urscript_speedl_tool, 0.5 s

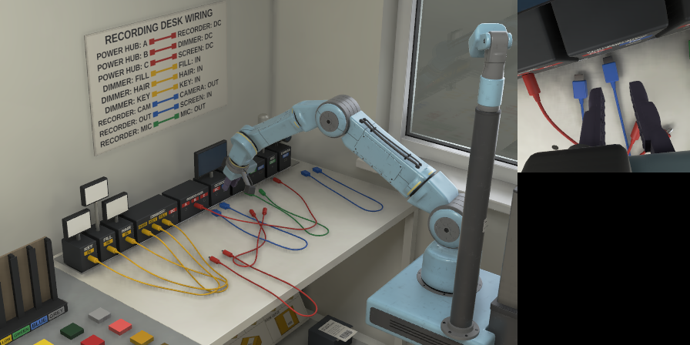R -91 1072 2257, -33 89 32, 69 0 72, 24. Base. Camera 1155, 0 41 91, 100 -1 0

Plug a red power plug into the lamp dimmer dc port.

speedl(in_tool([-0.002, 0.236, -0.001, -0.08, 0.03, 0.14]), a=5)
rq_move(168)
set_base([0.000, 0.000, 0.000])
